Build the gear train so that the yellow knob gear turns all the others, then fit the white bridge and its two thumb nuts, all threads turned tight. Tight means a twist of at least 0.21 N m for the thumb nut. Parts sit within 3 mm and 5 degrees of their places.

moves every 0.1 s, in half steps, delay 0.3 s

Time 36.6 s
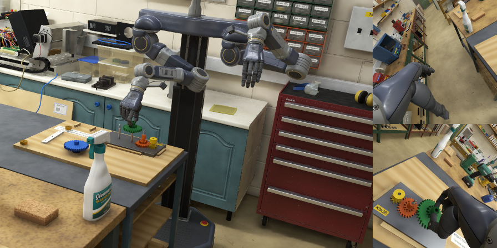C520 R466659660497600497472496404006t518532606i518560608m507545562r490543556l478542551e531621735 L572593642500600500516500599096t515512623i521394624m504394625r487393622l472396602e635585697

R499522503
R499508503
hold
hold
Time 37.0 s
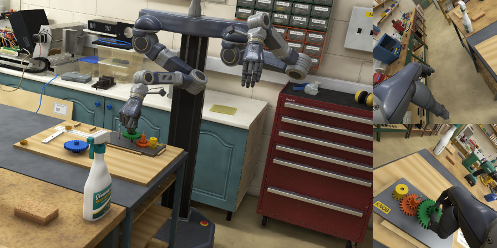C520 R466666660497600497471496404006t518532606i518560608m507545562r490543556l478542551e529624738 L572593642500600500516500599096t515512623i521394624m504394625r487393622l472396602e635585697

R499502503499498498500
R498504501
R498504501
R497502504
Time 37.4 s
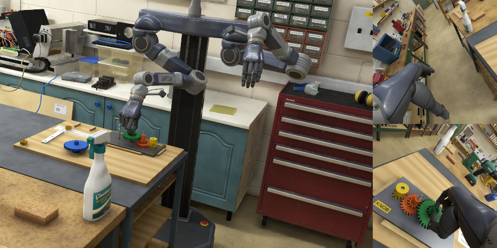C520 R466666660498600496472496404006t518532606i518560608m507545562r490543556l478542551e529625738 L572593642500600500516500599096t515512623i521394624m504394625r487393622l472396602e635585697

R497502504500496500500
R498500501500494500500
R498500501500502500500
R499500503500510500500
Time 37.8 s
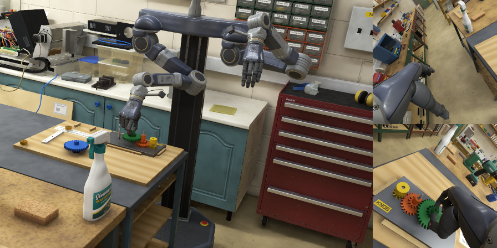C520 R466667660498600496474496404006t518532606i518560608m507545562r490543556l478542551e528626738 L572593642500600500516500599096t515512623i521394624m504394625r487393622l472396602e635585697

R499502503500506500500
R499506503500498500500t499504498
R497508504500496500500
R497508504
